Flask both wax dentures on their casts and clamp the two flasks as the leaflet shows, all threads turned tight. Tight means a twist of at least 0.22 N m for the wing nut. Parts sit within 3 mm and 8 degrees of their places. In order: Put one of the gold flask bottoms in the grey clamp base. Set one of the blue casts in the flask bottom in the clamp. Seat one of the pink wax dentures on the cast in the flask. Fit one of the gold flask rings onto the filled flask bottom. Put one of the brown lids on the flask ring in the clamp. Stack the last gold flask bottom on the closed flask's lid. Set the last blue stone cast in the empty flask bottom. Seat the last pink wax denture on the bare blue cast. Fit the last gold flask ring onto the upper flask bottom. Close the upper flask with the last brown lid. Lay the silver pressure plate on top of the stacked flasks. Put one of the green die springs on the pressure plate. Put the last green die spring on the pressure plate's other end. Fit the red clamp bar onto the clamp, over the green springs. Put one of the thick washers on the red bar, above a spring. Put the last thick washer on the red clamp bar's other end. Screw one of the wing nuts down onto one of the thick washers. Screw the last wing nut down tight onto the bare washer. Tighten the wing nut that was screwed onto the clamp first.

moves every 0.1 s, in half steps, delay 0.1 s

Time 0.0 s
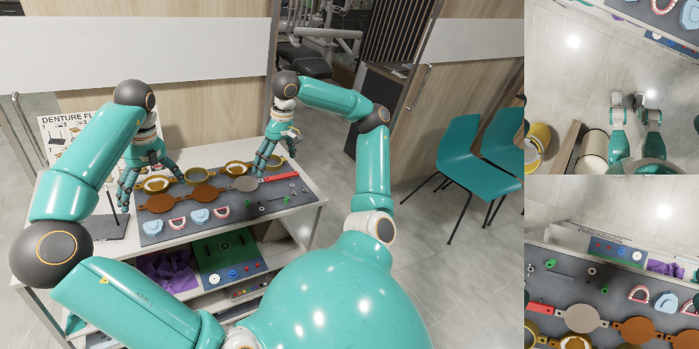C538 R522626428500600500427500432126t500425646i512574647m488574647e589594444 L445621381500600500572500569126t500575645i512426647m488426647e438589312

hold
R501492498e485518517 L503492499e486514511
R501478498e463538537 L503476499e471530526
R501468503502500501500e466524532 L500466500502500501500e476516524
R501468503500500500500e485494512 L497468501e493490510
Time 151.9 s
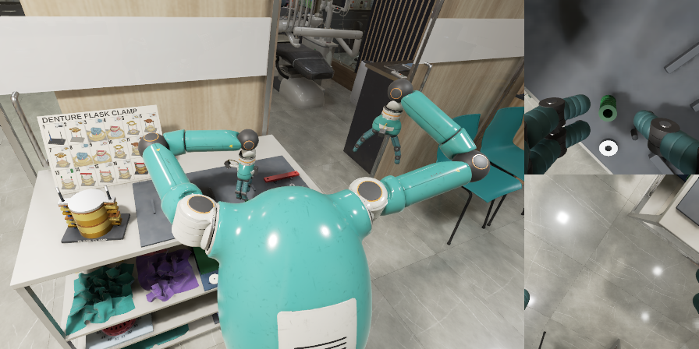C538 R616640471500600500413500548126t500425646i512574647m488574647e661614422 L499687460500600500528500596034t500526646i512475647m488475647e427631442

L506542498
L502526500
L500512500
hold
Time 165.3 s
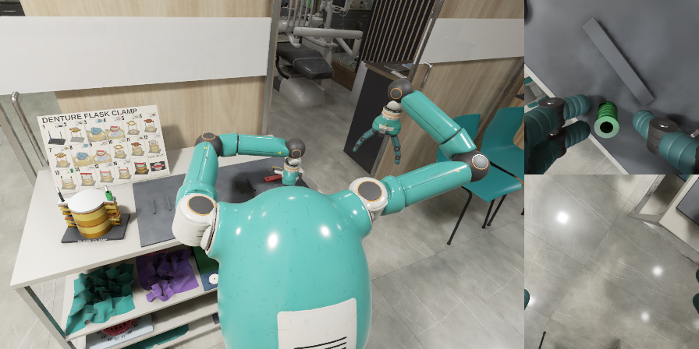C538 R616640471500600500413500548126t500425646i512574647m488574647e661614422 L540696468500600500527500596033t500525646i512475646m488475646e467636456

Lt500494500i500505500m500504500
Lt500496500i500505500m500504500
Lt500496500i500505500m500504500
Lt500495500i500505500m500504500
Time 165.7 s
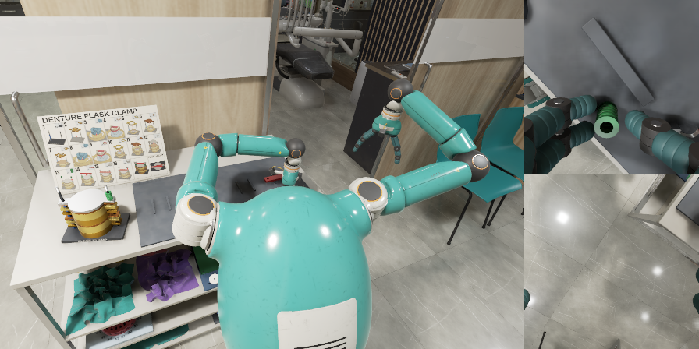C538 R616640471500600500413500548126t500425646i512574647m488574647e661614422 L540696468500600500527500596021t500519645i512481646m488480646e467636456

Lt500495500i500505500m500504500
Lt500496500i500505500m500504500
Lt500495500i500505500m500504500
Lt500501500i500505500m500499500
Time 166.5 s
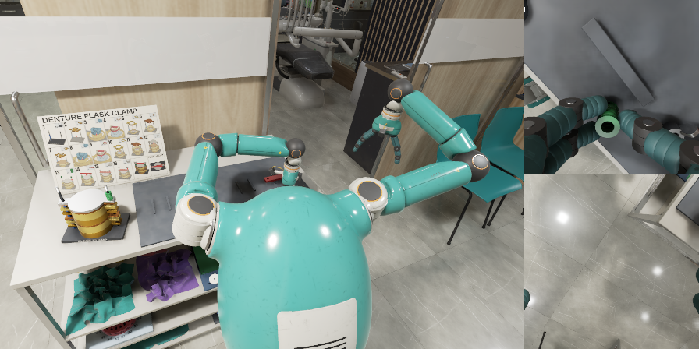C538 R616640471500600500413500548126t500425646i512574647m488574647e661614422 L540696468500600500527500596009t500513645i512488647m488485646e467635456

Li500505498
Lt500494498
hold
Li500506498
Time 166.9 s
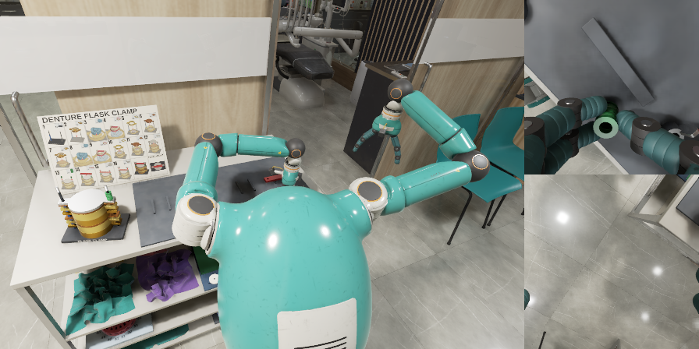C538 R616640471500600500413500548126t500425646i512574647m488574647e661614422 L540696468500600500527500596008t500512645i512488646m488486646e467636456

Lt500493497m500506498
L500492500
L500480500t500492497
L490460498500498500500
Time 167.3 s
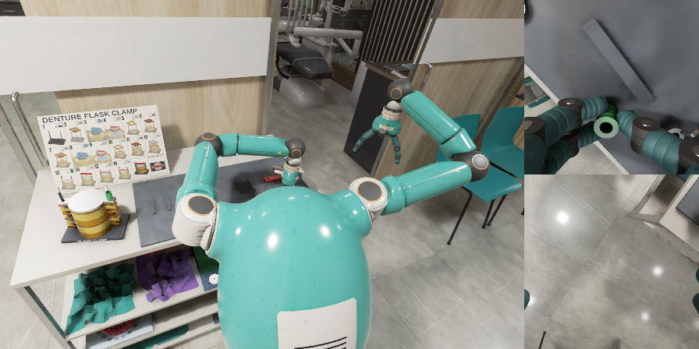C538 R616640471500600500413500548126t500425646i512574647m488574647e661614422 L540696468500600500527500596007t500512645i512489646m488486646e467635456

L474440493500492500500i500506498
L445436485500482500500i500507498m500507498
L413448476500472500500
L392458471498466500500t500491496i500507497
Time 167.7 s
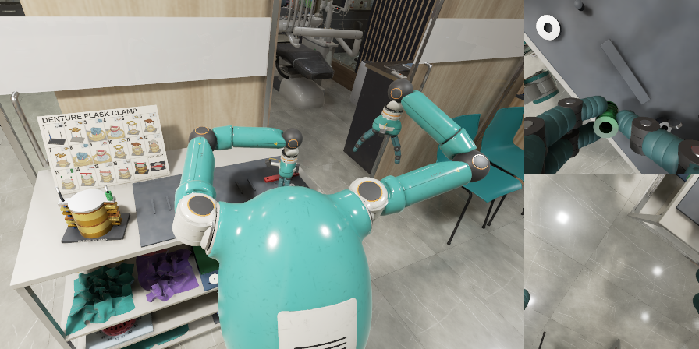C538 R616640471500600500413500548126t500425646i512574647m488574647e661614422 L534684466500600501521499598007t500511645i512488646m488486646e460629455

L384460468498464500500i500507497
L384462468498464502500m500507497
L384462468498464502500
L386462468498464500500e398470429
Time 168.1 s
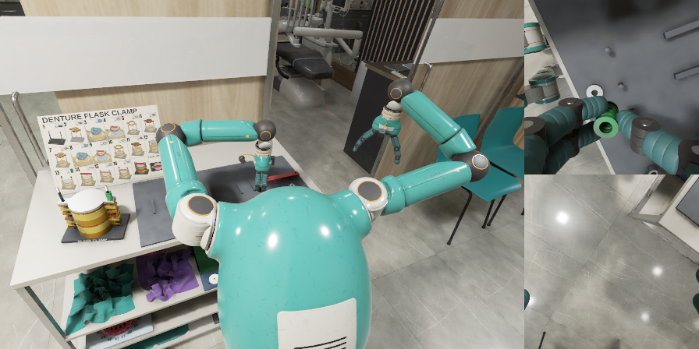C538 R616640471500600500413500548126t500425646i512574647m488574647e661614422 L509675459500600501494499600007t500511645i512489646m488486646e436624447

L386462470498464500500
L384460470498464500500
L384460468498464502500
L386462468500464502500
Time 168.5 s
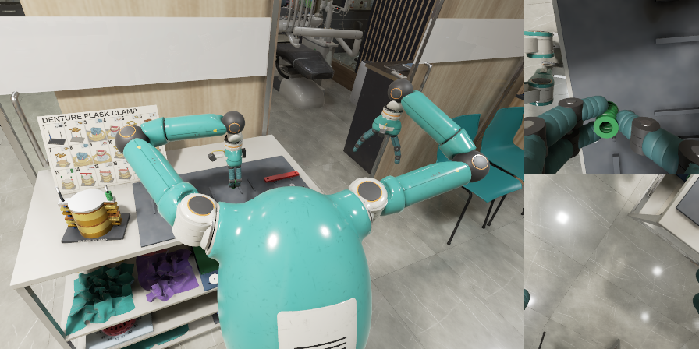C538 R616640471500600500413500548126t500425646i512574647m488574647e661614422 L484666452501600500467500594007t500511645i512489646m488486646e414618429

L386462470500464502500
L384462470498464500500
L386462470498464500500
L386460470498464502500
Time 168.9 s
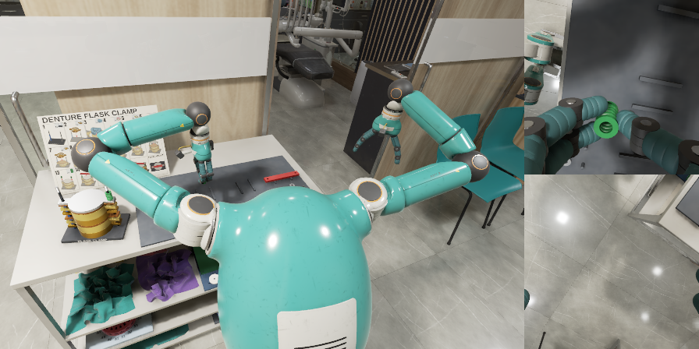C538 R616640471500600500413500548126t500425646i512574647m488574647e661614422 L459658445500600501443500582007t500511645i512489646m488486646e399615403

L386460470500464502500
L386464468500464500500
L384466468500464500500
L382470470498462502500
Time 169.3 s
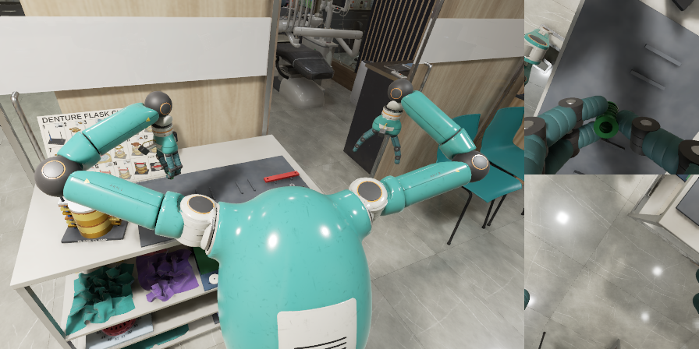C538 R616640471500600500413500548126t500425646i512574647m488574647e661614422 L433649438500600500422500563007t500511645i512489646m488486646e395613377

L384476470498462502500
L382482468500462502500
L380488468500464502500e508500454
L380492468500464502500e504504468
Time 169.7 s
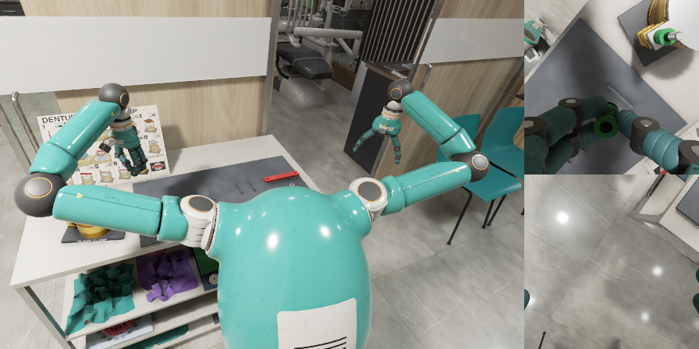C538 R616640471500600500413500548126t500425646i512574647m488574647e661614422 L407644430500600500407500538007t500511645i512489646m488486646e397611361

L380492468500462502500
L380494468498462502500
L380494470498462502500
L389494473500464502500
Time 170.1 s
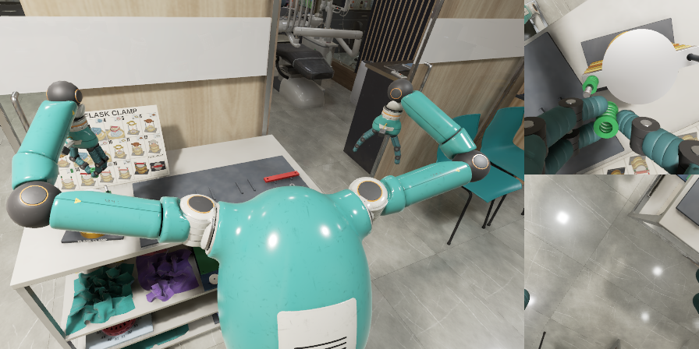C538 R616640471500600500413500548126t500425646i512574647m488574647e661614422 L381642422501600499400501510007t500511645i512489646m488486646e398612356

L403494477500470502500
L427496482500478504500
L453498490500484504500
L474500497498492502500
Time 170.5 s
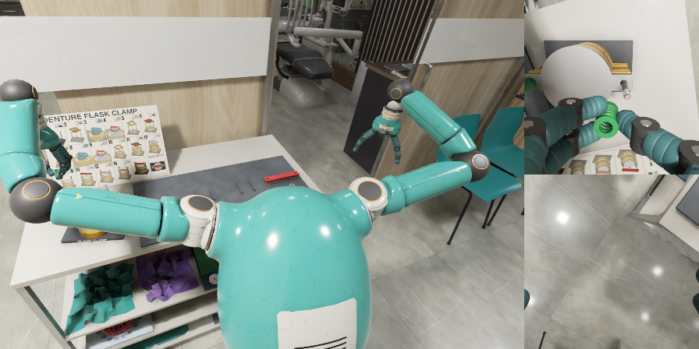C538 R616640471500600500413500548126t500425646i512574647m488574647e661614422 L360641416501600500401501487007t500511645i512489646m488486646e397611359

L490500500
hold
hold
hold
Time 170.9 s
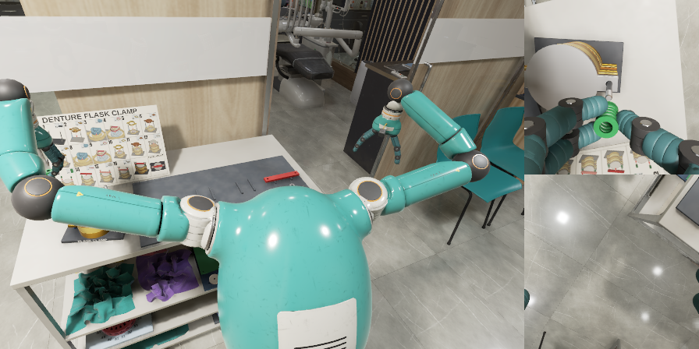C538 R616640471500600500413500548126t500425646i512574647m488574647e661614422 L356640415500600499401500483007t500511645i512489646m488486646e397612360

hold
L500512502
L500526502
L500536502
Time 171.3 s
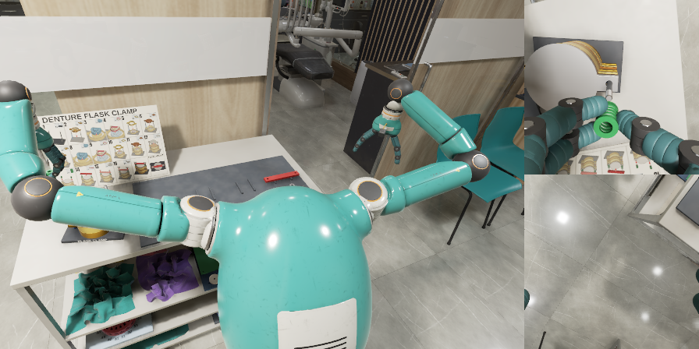C538 R616640471500600500413500548126t500425646i512574647m488574647e661614422 L356642415500600499401500483007t500511645i512489646m488486646e397612360

L500538502502500500500
L500530500
L500520500
hold
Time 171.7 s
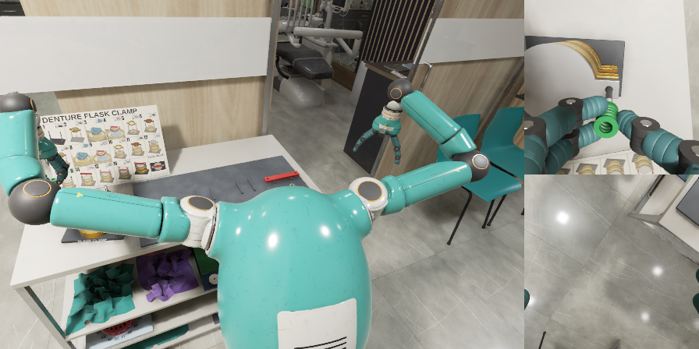C538 R616640471500600500413500548126t500425646i512574647m488574647e661614422 L356649416500600499401500483007t500511645i512489646m488486646e397611357

L500502500
hold
hold
L500508500e498508500
L500520500
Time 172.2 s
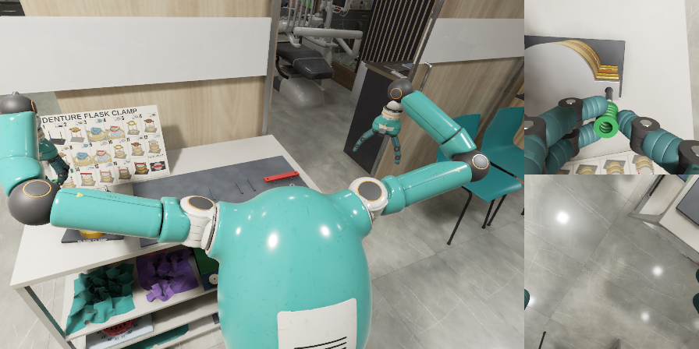C538 R616640471500600500413500548126t500425646i512574647m488574647e661614422 L356650416500600500401500483007t500511645i512489646m488486646e397611357

L500534500
L500546500
L500544500
L500536500
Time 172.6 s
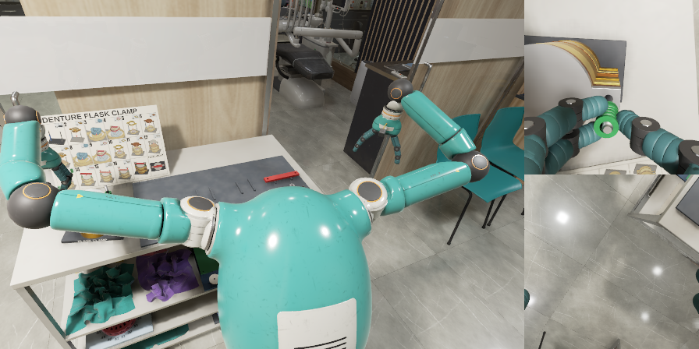C538 R616640471500600500413500548126t500425646i512574647m488574647e661614422 L356659416500600499401499483007t500511645i512489646m488486646e398612355

L500526500
L500516500
L500508500
hold
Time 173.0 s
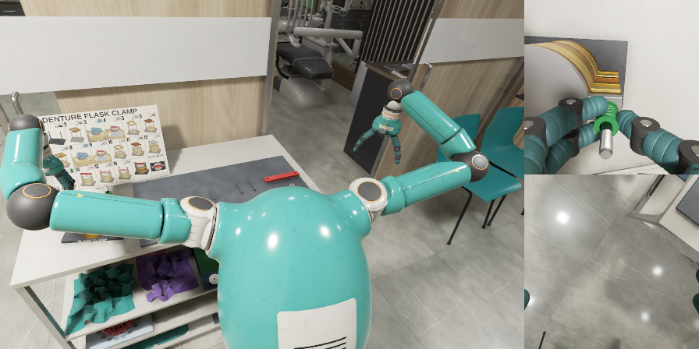C538 R616640471500600500413500548126t500425646i512574647m488574647e661614422 L356663416500600500401499483007t500511645i512489646m488486646e398612355

hold
Lt500493497i500506498m500506498
Lt500498499i500502499m500502499
Lt500501500i500499500m500499500
Lt500502500i500498500m500498500
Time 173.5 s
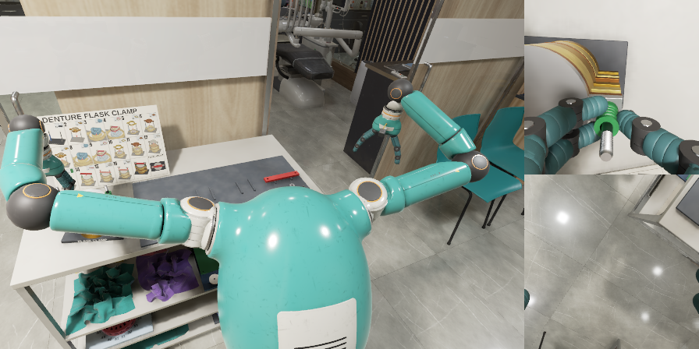C538 R616640471500600500413500548126t500425646i512574647m488574647e661614422 L356664416500600500401499483008t500512645i512489646m488486646e398612354

Lt500503500i500497500m500497500
Lt500504500i500496500m500496500
Lt500510500i500489500m500490500
Lt500509500m500493500
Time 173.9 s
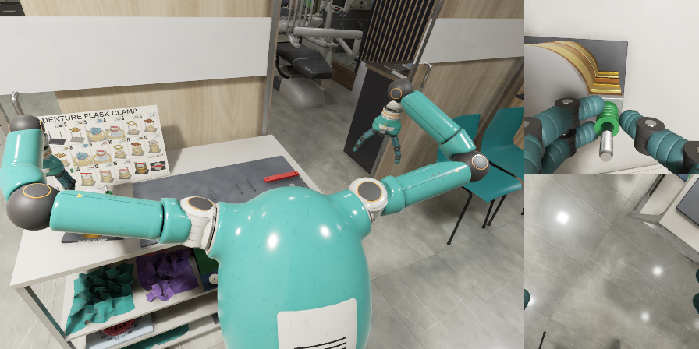C538 R616640471500600500413500548126t500425646i512574647m488574647e661614422 L356664416500600500401499483014t500516645i512486646m488483646e398612354

hold
Lt500503500
hold
hold
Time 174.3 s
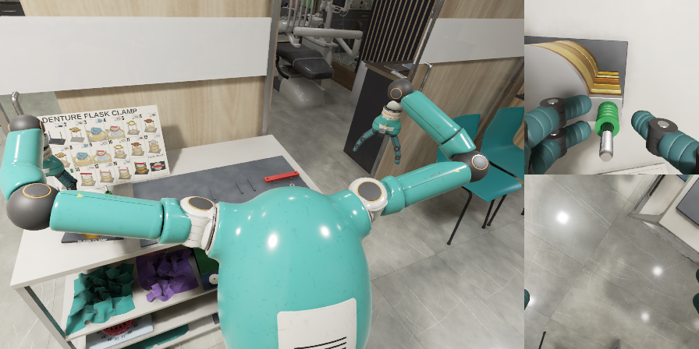C538 R616640471500600500413500548126t500425646i512574647m488574647e661614422 L356664416499600500401499483032t500525645i512476646m488476646e398612354

L500498500
L500486500
L500474500
L500468502
L500470500
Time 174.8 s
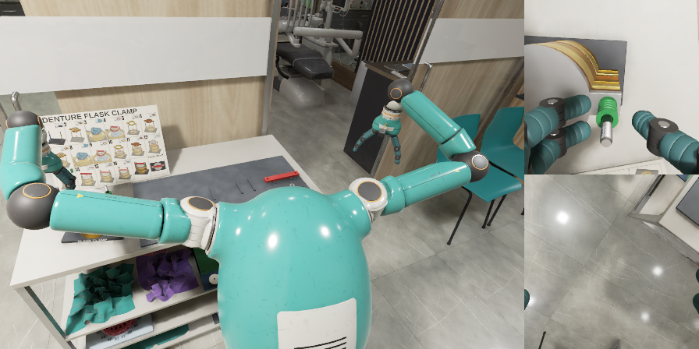C538 R616640471500600500413500548126t500425646i512574647m488574647e661614422 L356660416499600500401499483032t500525645i512476646m488476646e398612355

L500482500
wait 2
Lm500500501
Lt500507503i500493503m500493503
Lt500521505i500478504m500478504
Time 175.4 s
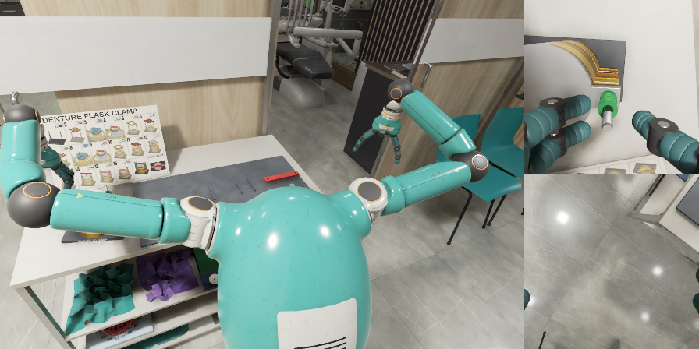C538 R616640471500600500413500548126t500425646i512574647m488574647e661614422 L356657416500600500401500483033t500525645i512476646m488475647e398612356

Lt500535503i500461502m500461502
Lt500540498i500461498m500460498
Lt500527496i500472496m500472496
Lt500516496i500486496m500486496
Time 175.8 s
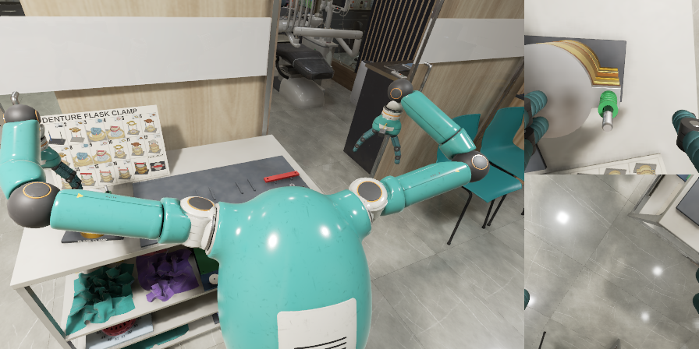C538 R616640471500600500413500548126t500425646i512574647m488574647e661614422 L356657416500600500401499483112t500565649i512435649m488435649e398612356

Lt500508497i500494498
hold
Lt500501500
L500492500t500488500i500509500m500509500
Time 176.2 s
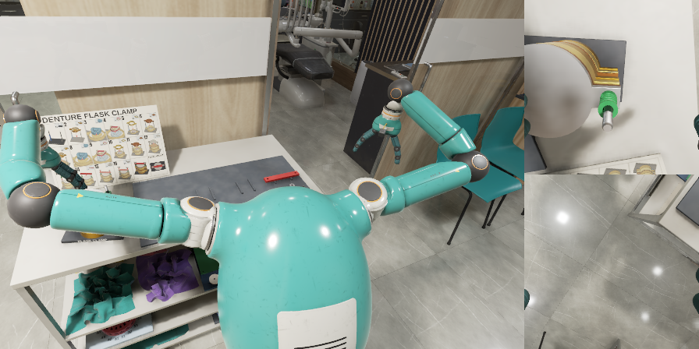C538 R616640471500600500413500548126t500425646i512574647m488574647e661614422 L356657416500600500401500483126t500575645i512426647m488426646e398612356

L500480500t500487500i500512500m500512500
L510464506t500489500i500511500m500512500
L527444513500504500500t500493500i500511500m500511500
L553448527500512500500t500494500i500511500m500511500
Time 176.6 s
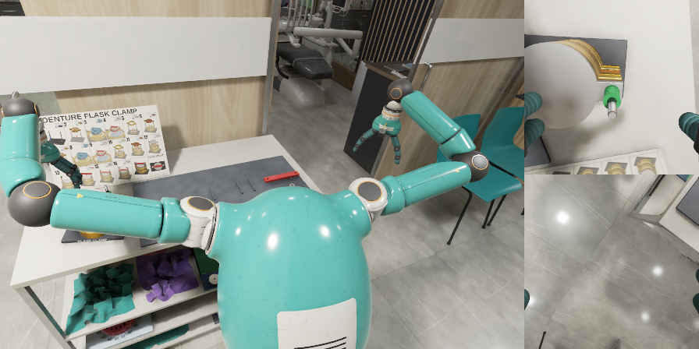C538 R616640471500600500413500548126t500425646i512574647m488574647e661614422 L358651416500600500401500484106t500562646i512439647m488439647e398612356

L586474544500520500500t500494500i500511500m500511500
L607494553498524500500t500494500i500511500m500511500
L613500555500524500500t500493500i500511496m500512495
L613500555500524498500t500492499i500511491m500512490
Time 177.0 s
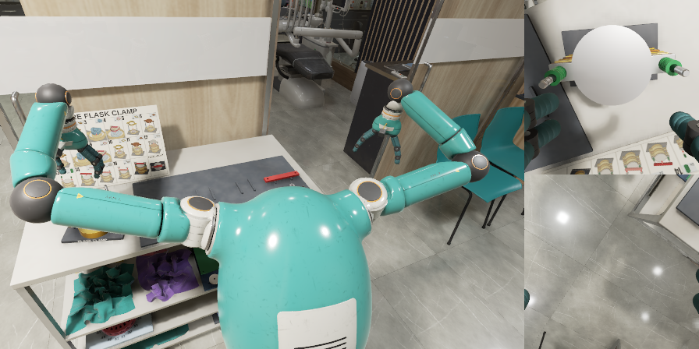C538 R616640471500600500413500548126t500425646i512574647m488574647e661614422 L377645426499600499400499499084t500554646i512453647m488453647e397611359

L611500555500524498500t500492499i500513484m500513485
L613504557500524498500t500492496i500511488m500511489
L613506557500524498500t500491492i500510493m500509494
L613510555500524498500t500490489i500503498m500503498e496504572
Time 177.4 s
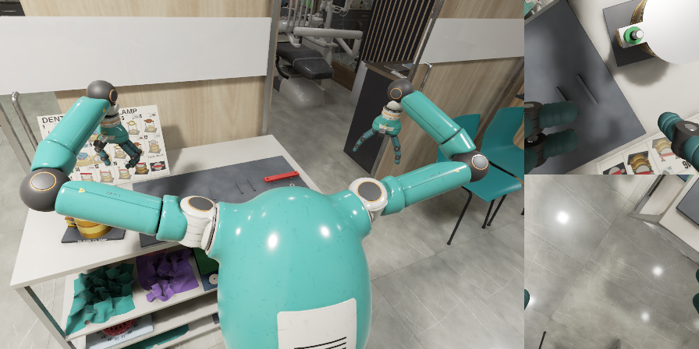C538 R616640471500600500413500548126t500425646i512574647m488574647e661614422 L402646439499600500402499517057t500544643i512469632m488470632e395613368

L609518555500524498500t500488488i500504499m500503499
L609522555500524498500t500490492
L609532553500524498500t500494498i500501500
L607532553502524498500t500503504i500503499m500503499
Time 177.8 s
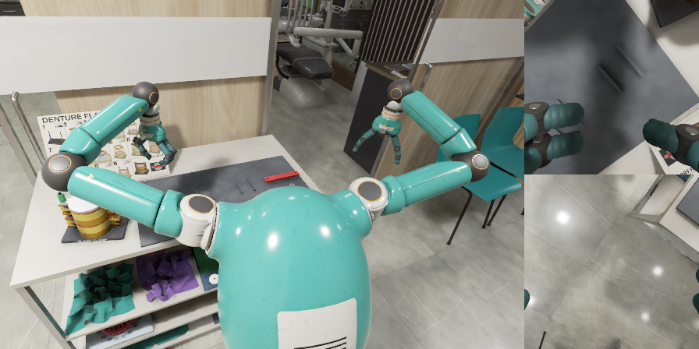C538 R616640471500600500413501548126t500425646i512574647m488574647e661614422 L426650451499600499406499535039t500530630i512473630m488473631e395614386

L607534553502524500500t500506503i500501500m500501500
L609534553500524500500t500500497e535510602
L609534555500524498500t500497496e543510600
L607532555500522498500t500496497i500499500e551514598
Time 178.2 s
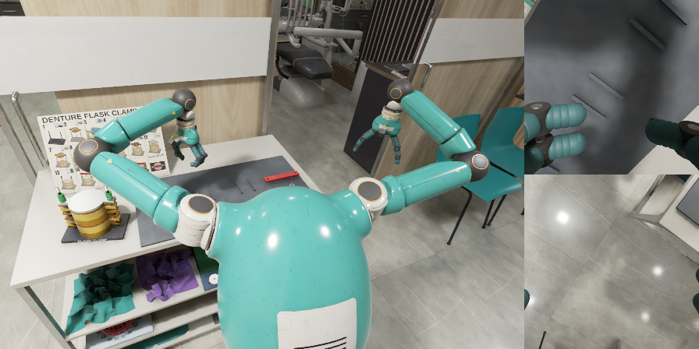C538 R616640471500600500413501548126t500425646i512574647m488574647e661614422 L450657463499600500414499552040t500532631i512475630m488475630e400617408

L605534553500522500500t500497499e559516595
L607532551502524500500t500497500e566516589
L607532551502524498500t500498500e574514582
L607534553500522498500
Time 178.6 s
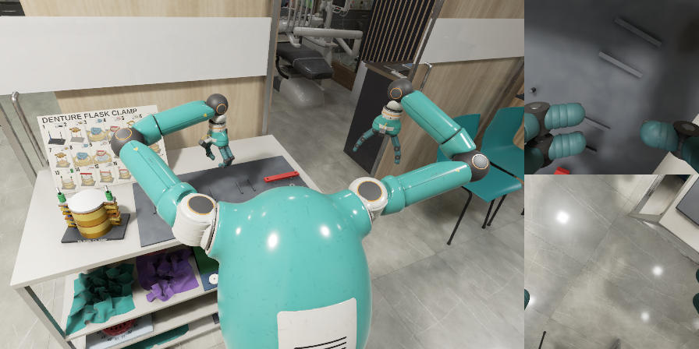C538 R616640471500600500413501548126t500425646i512574647m488574647e661614422 L474665475499600500425500566037t500528630i512474630m488475631e414620429

L607534555502522500500
L607536553502524500500
L607534551502524498500
L609532553502524498500
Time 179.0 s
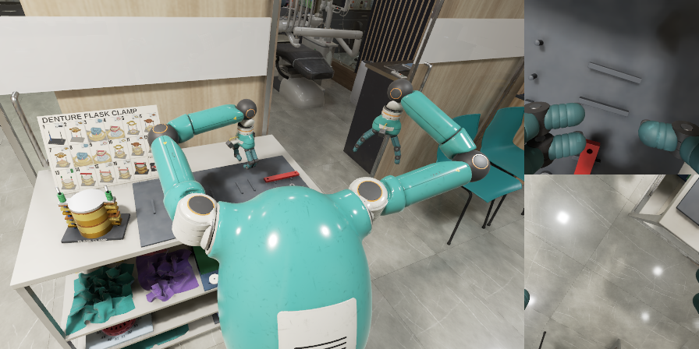C538 R616640471500600500413501548126t500425646i512574647m488574647e661614422 L498673487499600499438500578036t500528630i512474630m488475631e434624446

L607532555502524500500
L601530549502522500500
L588528544502518500500
L568522535502514500500
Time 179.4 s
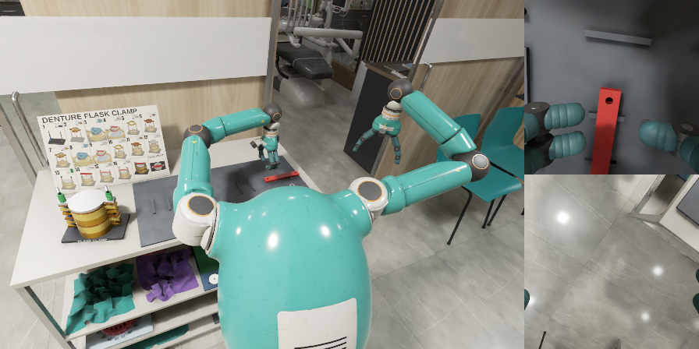C538 R616640471500600500413501548126t500425646i512574647m488574647e661614422 L521680498499600499452500588036t500527630i512474630m488475631e458628455

L541514522502510498500
L521506513502506498500
hold
L500500502
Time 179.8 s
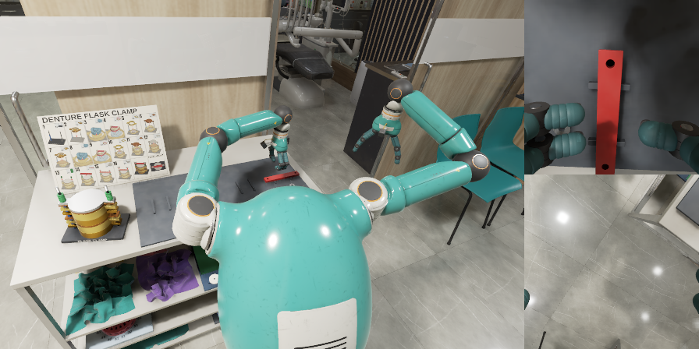C538 R616640471500600500413500548126t500425646i512574647m488574647e661614422 L529682503500600500458500591036t500527630i512474630m488475631e471629456

hold
L500500500
L504506502
L508516504
L516532505
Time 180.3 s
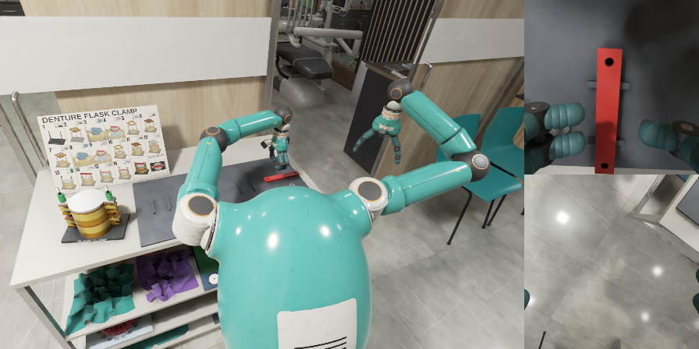C538 R616640471500600500413500548126t500425646i512574647m488574647e661614422 L529683503500600500458500591036t500527630i512474630m488475631e472630456

L528552509
L533564510
L526564509
L516552507500498500500
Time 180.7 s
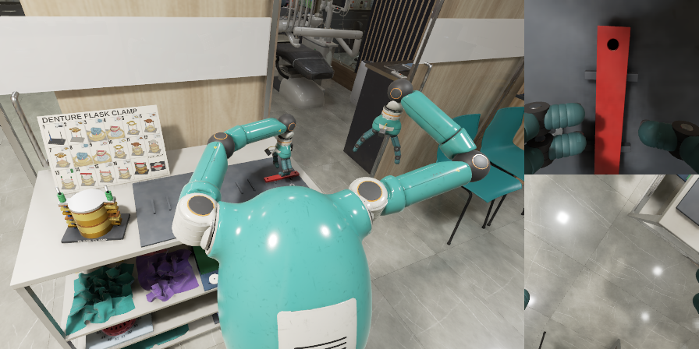C538 R616640471500600500413500549126t500425646i512574647m488574647e661614422 L535693504500600500458500591036t500527630i512474630m488475631e478635456

L506534504
L502518500
L500508500
L500502500
